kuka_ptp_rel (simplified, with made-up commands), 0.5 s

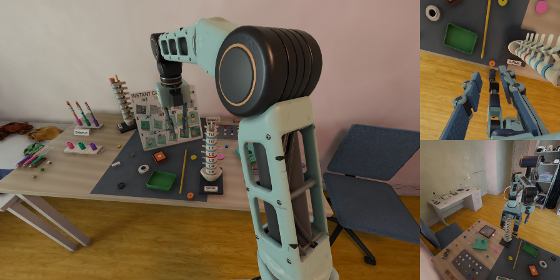R joints -18 26 12 74 -6 81 6, 507 239 337, 0 -1 -100, 41 -91 0, 34. Torso joints 441. Base. Camera 5 133 703, 77 -2 -63, -2 -100 0

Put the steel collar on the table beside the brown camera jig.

PTP_REL {A1 4.52, A2 -2.68, A3 -4.59, A4 -6.83, A5 2.54, A6 8.98, A7 9.24}
